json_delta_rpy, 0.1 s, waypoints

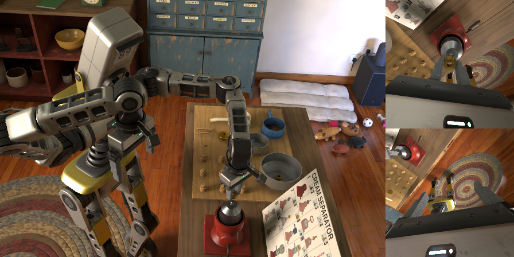R 355 -193 1329, 0 0 -100, 0 -100 0, 110. L 506 108 1022, 0 0 -100, -25 -97 0, 28. Base. Camera 840 -676 2036, -41 63 -66, 82 57 4

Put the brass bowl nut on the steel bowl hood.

{"right": {"position": {"x": -0.4, "y": -0.1, "z": 0.5}}, "left": {"position": {"x": 3.0, "y": -6.0, "z": -15.9}, "rotation": {"roll": 0.0, "pitch": -0.4, "yaw": 0.1}, "grip": 0.21}}
